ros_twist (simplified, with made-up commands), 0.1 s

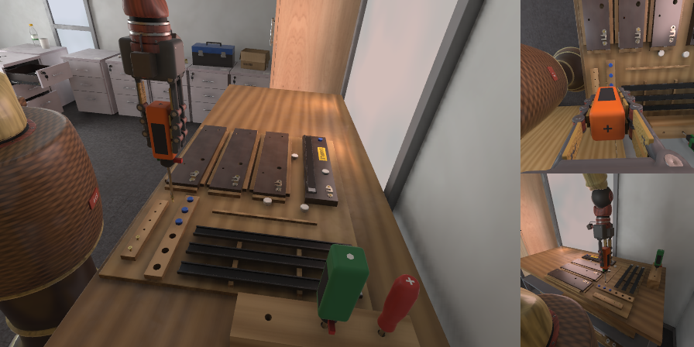R 409 -97 229, 0 -2 -100, 96 -28 0, 41. Base. Camera 494 -615 487, 18 81 -55, 98 -17 6

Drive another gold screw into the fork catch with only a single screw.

twist: {linear: {x: 0.188, y: 0.119, z: 0.001}, angular: {x: 0.00, y: 0.00, z: 0.00}}
gripper: {position: 0.020}
cmd_vel: {linear: {x: 0.000, y: 0.000}, angular: {z: 0.00}}
